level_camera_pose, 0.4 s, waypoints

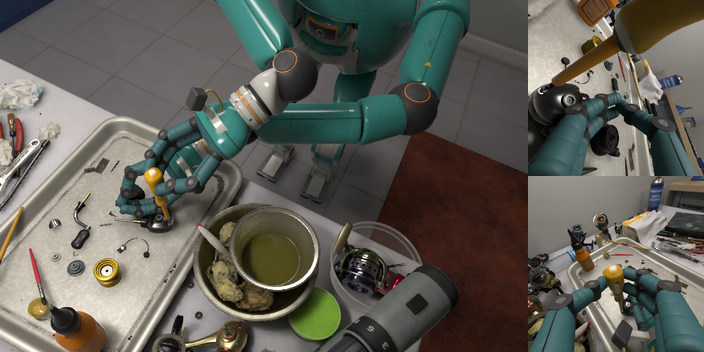R -103 476 327, -75 50 -44, -47 7 88, 17, tips 0 -18 145, 12 15 146, -12 16 146. L -175 593 351, -78 35 -51, -54 -80 27, 0, tips 0 8 144, 12 -1 145, -12 -2 146. Camera 1375, 8 81 58, 100 -9 0
R474619332425550456453507588017t500500500i500500500m500500500 L456648338422535449446420527000t500500500i500500500m500500500

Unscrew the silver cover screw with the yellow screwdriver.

R474620331425550456453507588002t500516494i500486494m500489496 L456649338421535449447419526000t500499500i500498500
